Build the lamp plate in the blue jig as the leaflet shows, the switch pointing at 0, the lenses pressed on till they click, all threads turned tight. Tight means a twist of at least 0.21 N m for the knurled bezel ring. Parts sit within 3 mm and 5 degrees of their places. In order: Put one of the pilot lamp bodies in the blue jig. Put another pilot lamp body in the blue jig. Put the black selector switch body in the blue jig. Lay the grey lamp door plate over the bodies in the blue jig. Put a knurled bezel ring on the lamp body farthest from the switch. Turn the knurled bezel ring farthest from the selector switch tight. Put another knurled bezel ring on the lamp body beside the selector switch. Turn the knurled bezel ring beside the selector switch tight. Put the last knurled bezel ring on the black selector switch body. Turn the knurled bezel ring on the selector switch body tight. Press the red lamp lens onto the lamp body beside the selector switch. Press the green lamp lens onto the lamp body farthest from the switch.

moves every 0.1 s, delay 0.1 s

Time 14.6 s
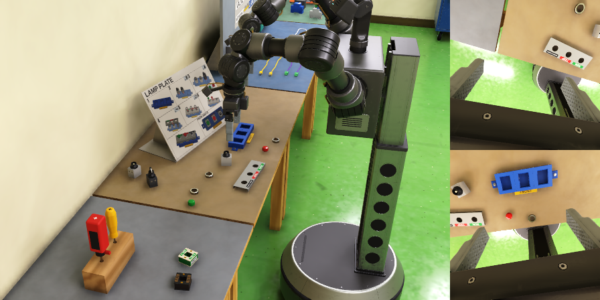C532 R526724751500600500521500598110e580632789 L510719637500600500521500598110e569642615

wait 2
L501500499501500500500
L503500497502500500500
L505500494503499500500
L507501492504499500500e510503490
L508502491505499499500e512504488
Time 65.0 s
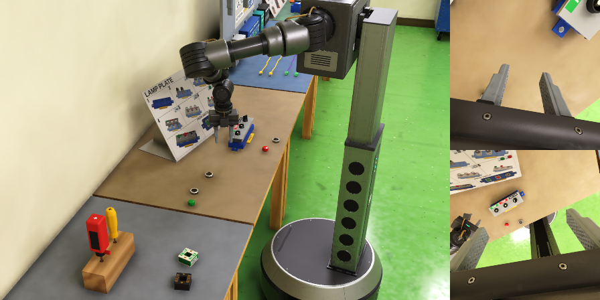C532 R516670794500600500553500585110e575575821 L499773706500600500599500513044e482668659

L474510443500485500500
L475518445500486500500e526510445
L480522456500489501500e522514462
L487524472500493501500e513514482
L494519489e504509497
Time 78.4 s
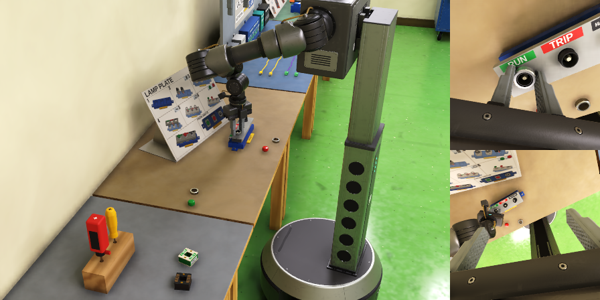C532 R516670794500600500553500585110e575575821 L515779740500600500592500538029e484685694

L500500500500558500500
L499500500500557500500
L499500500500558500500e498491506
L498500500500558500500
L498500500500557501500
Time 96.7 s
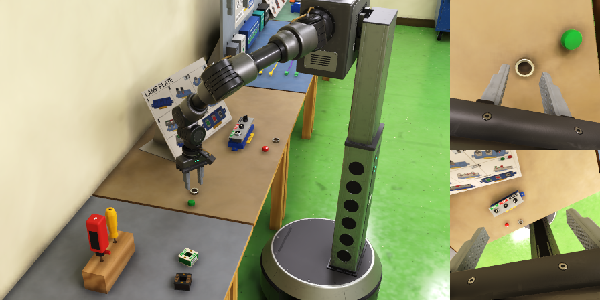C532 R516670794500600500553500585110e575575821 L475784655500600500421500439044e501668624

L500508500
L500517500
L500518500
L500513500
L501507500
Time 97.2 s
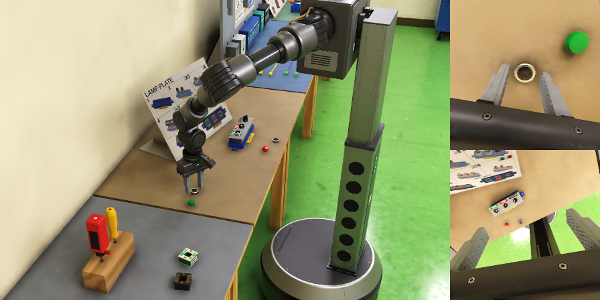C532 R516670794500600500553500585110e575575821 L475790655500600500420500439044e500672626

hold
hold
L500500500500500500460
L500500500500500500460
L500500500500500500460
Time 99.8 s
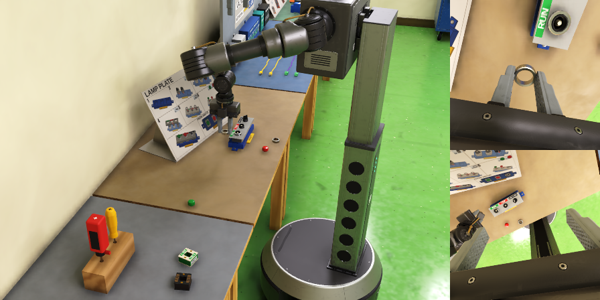C532 R516670794500600500553500585110e575575821 L505770730500600500599500487029e480676685

L524502556500448500500e507500565
L521503552500452500500e512506557
L517504541501462500500
L512506527501474501500
L506504512500487500500
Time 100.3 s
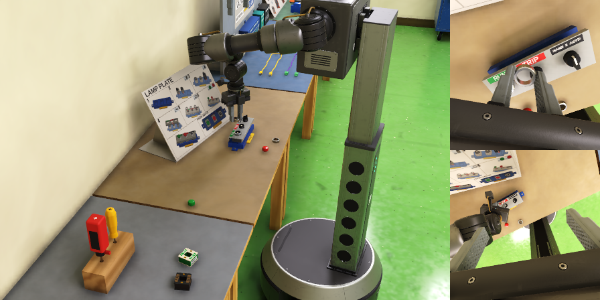C532 R516670795500600500553500585110e575575821 L515771756500600500578500562029e485679711

L502502504500495500500
L500500500
hold
hold
L502500498
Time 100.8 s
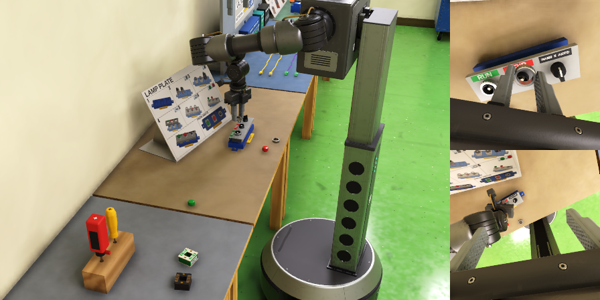C532 R516670794500600500553500585110e575575821 L516772758500600500574500568029e485679712

L505501495
L507503492
L508504491
L506505492
L504505495
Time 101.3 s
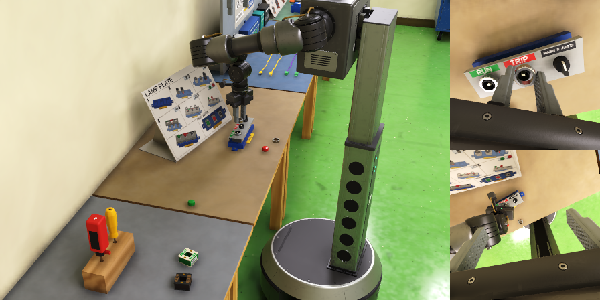C532 R516670794500600500553500585110e575575821 L519773755500600500574500568029e485681710

L502506498
L501507499
L501507500
L500506500
L500506500
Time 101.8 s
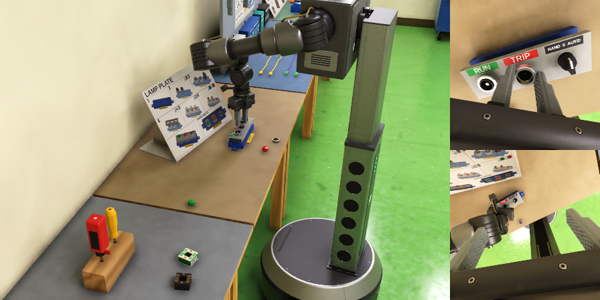C532 R516670794500600500553500585110e575575821 L520777754500600500574500568029e486684710

L500506500
L500504500
hold
hold
L500502500500522500500
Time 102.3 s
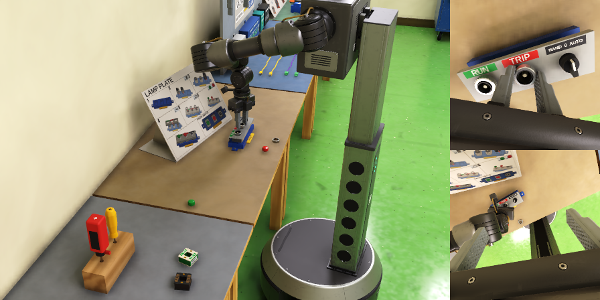C532 R516669794500600500553500585110e575575821 L520778754500600500574500568029e486685710

L500502500500544500500e499491506
L499502500500556500500
L499502500500558500500
L499502500500558500500e500490508
L499502500500558500500
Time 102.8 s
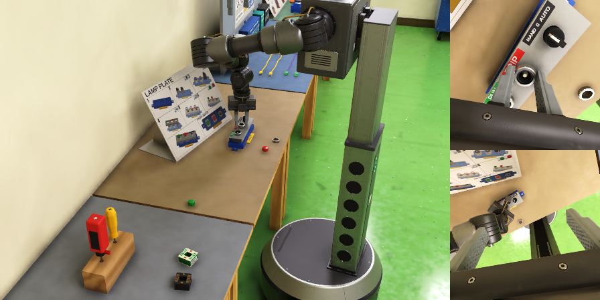C532 R517669794500600500553500585110e575575821 L520778754500600500599500485029e486680712

L499502500500558500500
L499502500500558500500e501490510
L499502500500558500500
L499502500500558500500
L499502500500558500500e502489511
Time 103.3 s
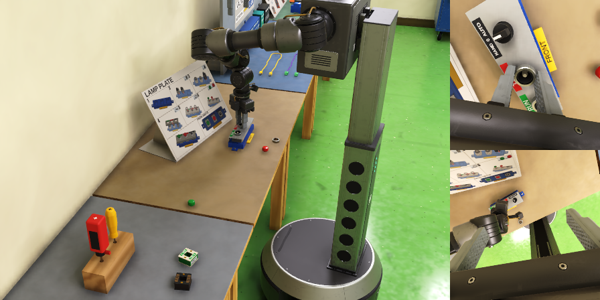C532 R517669794500600500553500585110e575575821 L520778754501600500540500408029e485675716

L499502501500558500500
L499502501500558500500e501499503
L499502501500558500500
L499502501500559500500e500503499
L499502501500558500500e500501500
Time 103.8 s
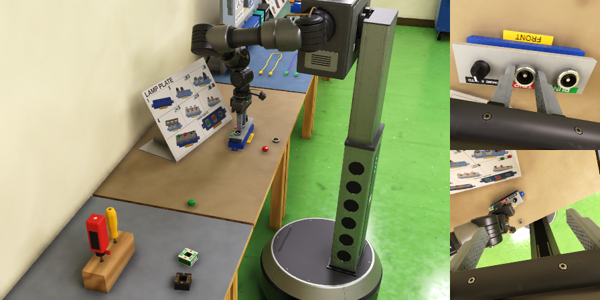C532 R516669794500600500553500585110e575575821 L520778754500600500443500418029e486672718

L499502501500558500500e500501500
L499502501500558500500e500504498
L499502501500558500500
L499502501500558500500e500501500
L499502501500558500500e500501500
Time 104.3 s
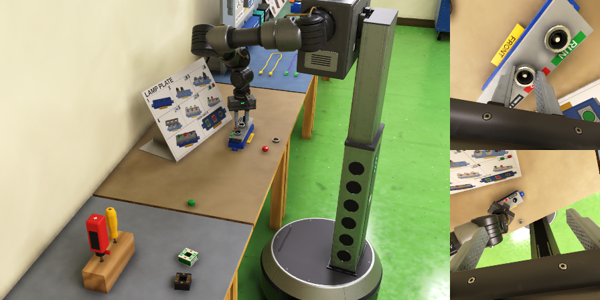C532 R516669794500600500553500585110e575575821 L520778754500600499400500504029e486672718

L499502501500558500500
L499502501500558500500e500502499
L499502501500558500500
L499502501500558500500e500504498
L499502501500557500500
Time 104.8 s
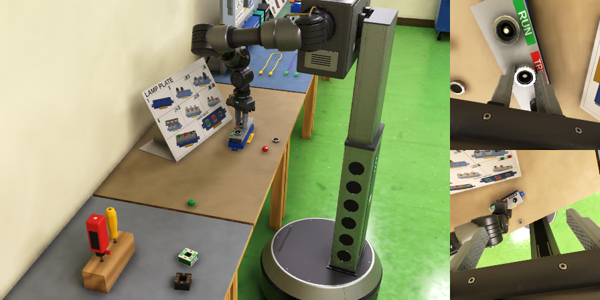C532 R517669794500600500553500585110e575575821 L520778754500600500450500587029e486672718

L499502501500558500500
L499502501500554500500
L499502501500536500500
L499502501500515500500
hold
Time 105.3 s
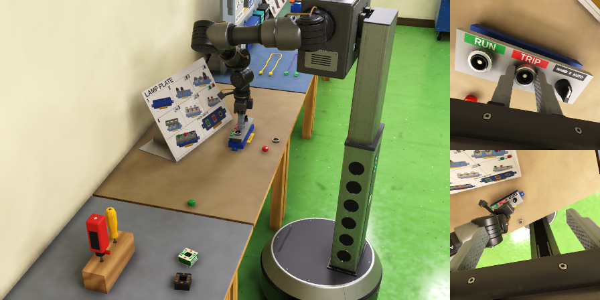C532 R517669794500600500553500585110e575575821 L520778754500600500519500598029e486670720

hold
L499502500500501500510
L499502500500501500508
hold
hold
L501500500500496500500
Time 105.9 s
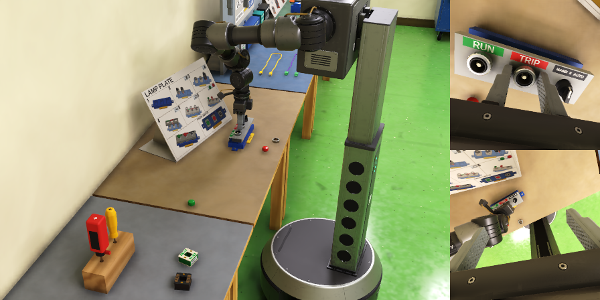C532 R516670794500600500553500585110e575575821 L520779754500600500520500598037e486670720

L501499500500478500500
L501500500500457501500
L500500500500446501500
L500500500500444500500
L500500500500444500500
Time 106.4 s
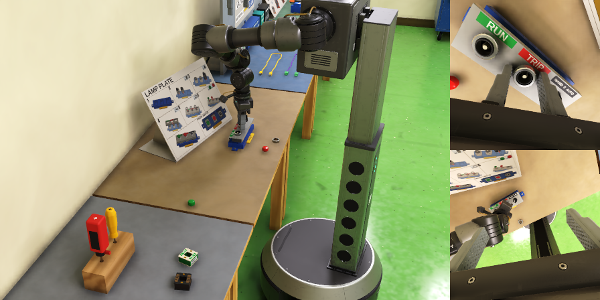C532 R516669794500600500553500585110e575575821 L520779754500600500462500593037e486674717

L500500500500443501500
L500500500500443501500
L500500500501444501500
L500500500501444500500
L500500500500444500500
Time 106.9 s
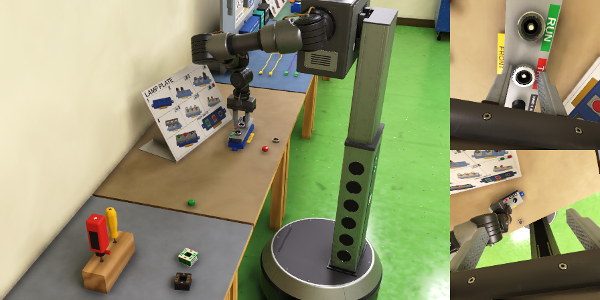C532 R516669794500600500553500585110e575575821 L520779754500600500402500518037e486681712

L500501500500444500500
L501500500500443501500e502509497
L501500500500444500500
L500500500500444500500e500501499
L500500500500443500500e500498502
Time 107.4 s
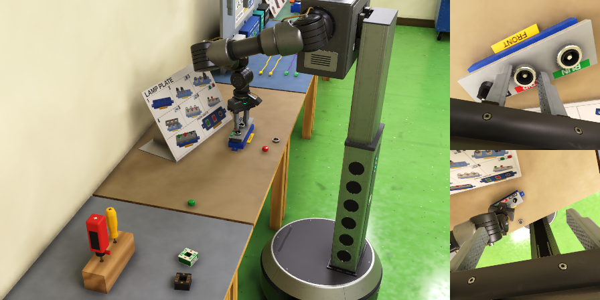C532 R516670794500600500553500585110e575575821 L520779754500600500431500427037e486685709

L500500500500443501500
L500500500500443500500e500500500
L500500500500444500500e500497502
L500500500500443500500
L501500500500443500500e501501501
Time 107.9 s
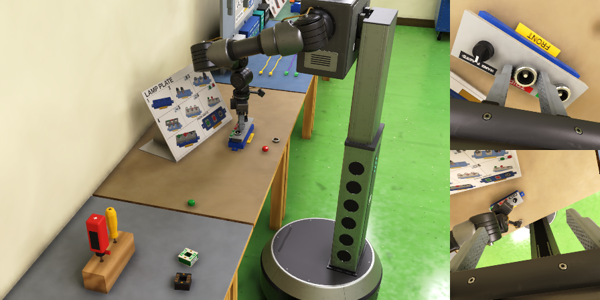C532 R516669794500600500553500585110e575575821 L520779754500600500524500403037e486685710

L501500500500443500500e500498502
L500499500500444500500
L500500500500444500500e500500500
L500500500500443500500e500498502
L500500500500444500500
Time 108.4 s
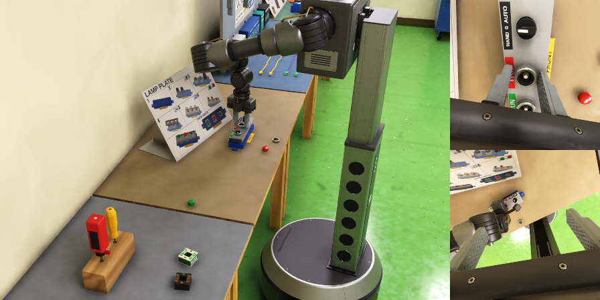C532 R516670794500600500553500585110e575575821 L520779754500600500595500469037e486684710

L500499500500444500500e500500500
L500500500500443500500e500498502
L500500500500447500464
L500500500500466500500
L500500500500486500500
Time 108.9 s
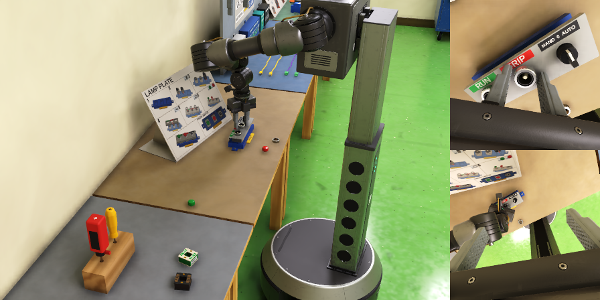C532 R516670794500600500553500585110e575575821 L520779754500600500581500559037e486686709

hold
L500500500500504500500
L500500500500523500500
L500500500500544500500e499490507
L500500499500556500500
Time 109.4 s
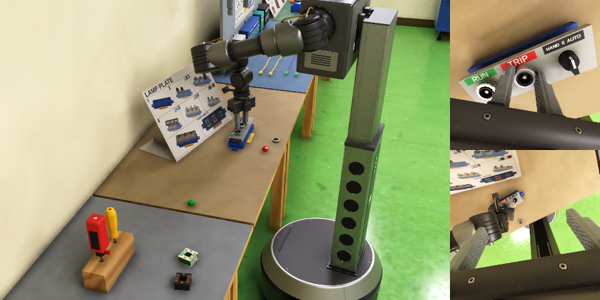C532 R516669794500600500553500585110e575575821 L520779754500600500589500547029e486684710

L500500499500557500500
L500500500500557500500e499489508
L499500500500558500500
L499500500500558500500
L499500500500558501500e500487510
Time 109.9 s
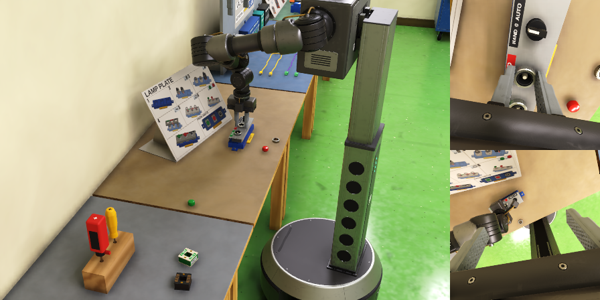C532 R516670794500600500553500585110e575575821 L520779754501600500586499449029e485679713

L498500500500558501500
L498500500500558501500
L498500500500557500500
L498500501500557500500
L498500501500557500500e501497504
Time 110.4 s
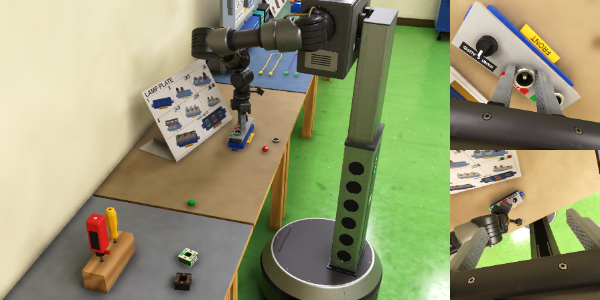C532 R517669794500600500553500585110e575575821 L520779753501600500502500400029e486673717

L498501501500558501500
L499501501501557501500e500499501
L499501501500558500500e500501500
L499501501500558500500
L499501501500558500500e500503498
